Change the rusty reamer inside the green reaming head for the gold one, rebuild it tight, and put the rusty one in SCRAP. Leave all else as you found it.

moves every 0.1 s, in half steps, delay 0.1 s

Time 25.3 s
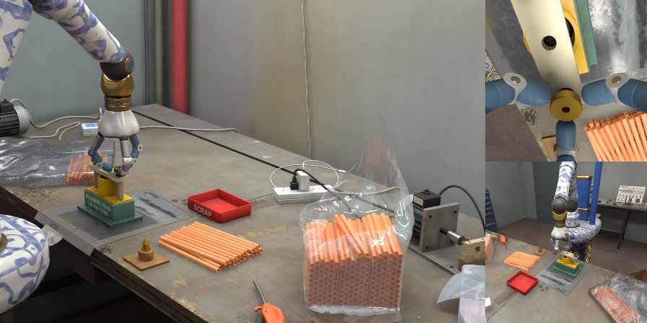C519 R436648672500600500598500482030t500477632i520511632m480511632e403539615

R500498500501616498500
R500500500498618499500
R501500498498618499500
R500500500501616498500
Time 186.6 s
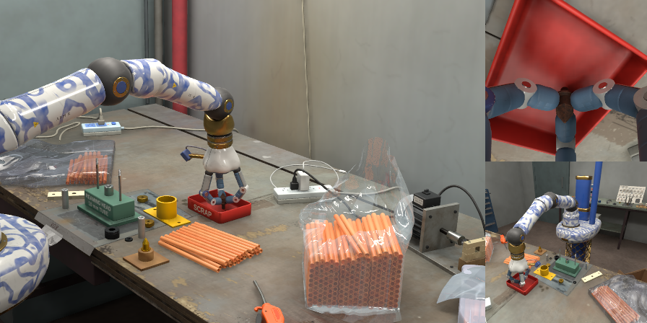C519 R495673693507600506576491565012t500484632i512507632m488507632e438588632

Rt500492500i508505500m492505500
Rt500496501i508504501m492505501
Ri503502501m497502501
R501496498
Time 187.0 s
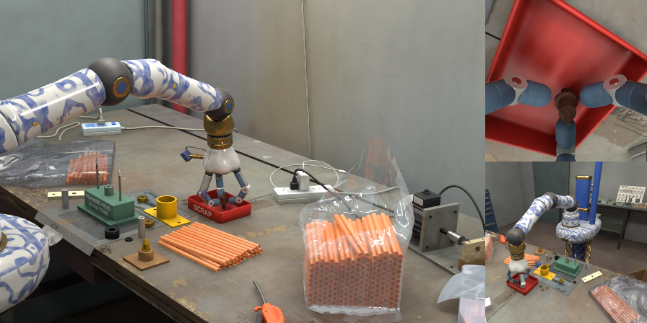C519 R495673693507600506576491565029t500478632i519511632m480511632e438588632

R497480492t500501500i499499500m502499500
R490464483
R477456457499500502500m501500500
R464460434
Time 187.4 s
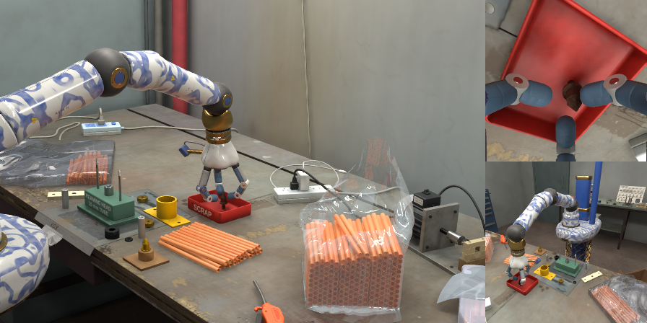C519 R494669690507600506576491565027t500479633i519511633m481511633e437583631

R456470417497500503500
R452482411
R452492409496500505500
R451494407
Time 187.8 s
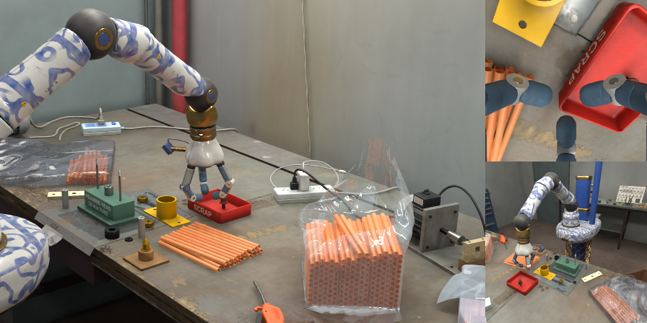C519 R484664673506600505576492565026t500479633i519510633m481511633e432562621

R452496409496500505500
R452498409
R452498409496500505500
R452496409
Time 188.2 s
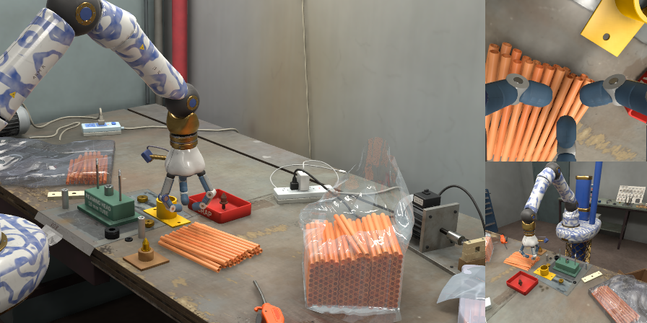C519 R474663654504600504576495565026t500479633i519510633m482511633e427550611

R452496411496500505500
R452498411
R452498409497500503500
R453498412497500503500
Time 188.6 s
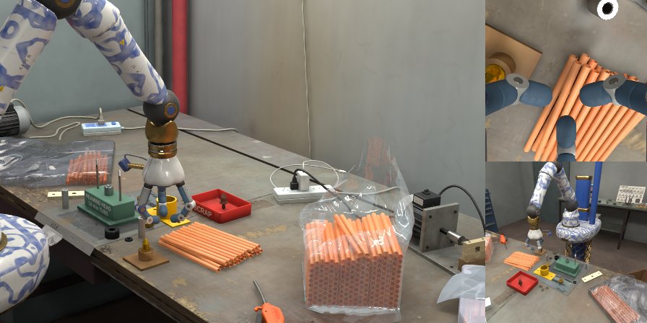C519 R464663635502600502576497565026t500479633i519510633m482511633e421541601

R461498429497500503500
R474498449497500503500
R486498472
hold
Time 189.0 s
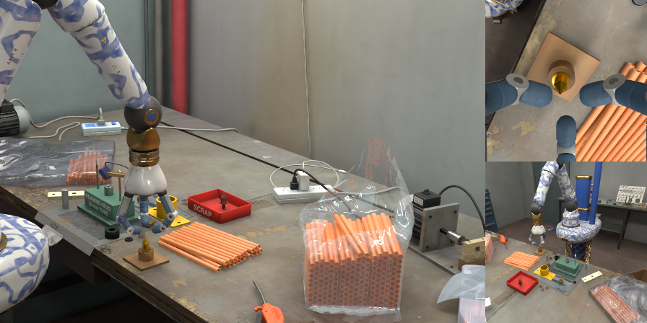C519 R457662621501600501576499565026t500479633i519510633m482511633e416536594

hold
hold
hold
R504522502
